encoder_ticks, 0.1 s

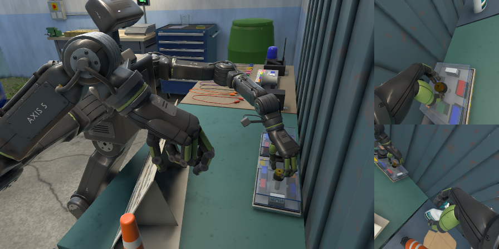R joints 131 83 -91 101 100 -91 6, 403 -420 382, 0 0 -100, 97 26 0, 46, tips 15 16 124, 24 77 126, 6 77 125, -10 40 66, -21 39 59. L joints 83 17 -91 72 76 -49 14, 595 -20 99, 0 0 -100, -71 70 0, 32, tips 15 -23 125, 24 -71 126, 6 -70 125, -10 -41 63, -22 -40 57. Torso joints 464. Base. Camera 543 -759 660, -30 83 -48, 95 31 -5
3540,2991,1011,3198,3183,1016,2119,46,15,16,124,24,77,126,6,77,125,-10,40,66,-21,39,59,2995,2245,1013,2869,2918,1491,2205,32,15,-23,125,24,-71,126,6,-70,125,-10,-41,63,-22,-40,57,464,0,0,2048

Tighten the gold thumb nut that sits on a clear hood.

3539,2991,1011,3200,3183,1016,2120,46,15,16,124,24,77,126,6,77,125,-10,40,66,-21,39,60,2996,2228,1005,2925,2719,1402,2566,33,15,-23,125,24,-71,126,6,-71,125,-10,-41,65,-22,-40,58,464,0,0,2048
